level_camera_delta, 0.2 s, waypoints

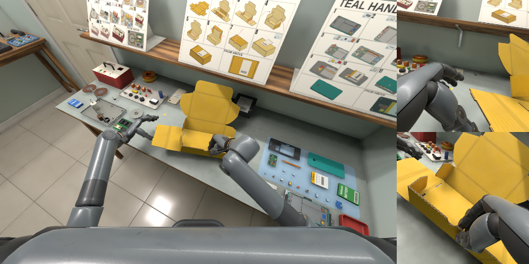R 59 591 314, -32 94 -8, -9 6 99, 0, tips 17 38 123, 24 52 124, 6 51 122, -13 48 120. L -220 596 447, 77 60 22, 5 28 -96, 96, tips 17 13 122, 29 -106 123, 6 -107 125, -18 -107 121. Base. Head 0 54. Camera 1470, 0 81 58, 100 0 0

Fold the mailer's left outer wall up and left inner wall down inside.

R499501500500500501500t506537480i498479489m500493496r500497499 L500499498t500500501i500499499m500500500r500500500
